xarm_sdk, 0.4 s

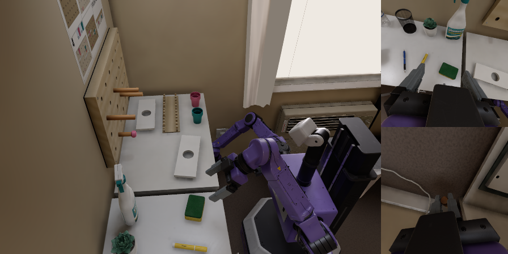R 358 -563 140, -5 -7 -100, 89 45 -8, 18. L 491 185 953, 71 0 -71, 0 -100 0, 94. Base. Camera 586 750 1723, -4 -74 -67, -100 6 -2
right.set_servo_cartesian([357.8, -562.9, 140.0, -175.4, 2.1, 117.0])
right.set_gripper_position(159)
left.set_servo_cartesian([490.7, 184.9, 952.6, -179.9, -45.1, -0.2])
left.set_gripper_position(850)
base.move(0.0, 0.0, 0.0)

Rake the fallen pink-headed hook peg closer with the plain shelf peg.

right.set_servo_cartesian([365.8, -566.8, 141.5, -178.2, 2.0, 112.8])
right.set_gripper_position(0)
left.set_servo_cartesian([490.7, 185.0, 952.7, -179.9, -45.1, -0.2])
base.move(0.1, 0.0, 0.0)
